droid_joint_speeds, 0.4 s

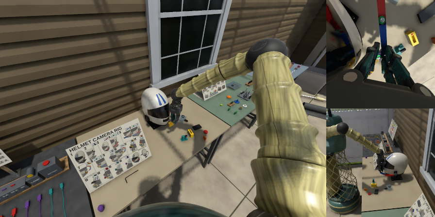R joints 115 33 30 94 -64 -46 -95, 789 -291 983, 0 0 -100, -73 -69 0, 17. Torso joints 827. Base. Head -15 40. Camera 133 -23 1685, 74 -19 -64, -26 -97 0

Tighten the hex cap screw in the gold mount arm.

[-0.06, 0.06, 0.13, -0.01, -0.13, -0.09, -0.44, 1.00, 0.001, 0.000, 0.000, 0.000, 0.00, 0.00]
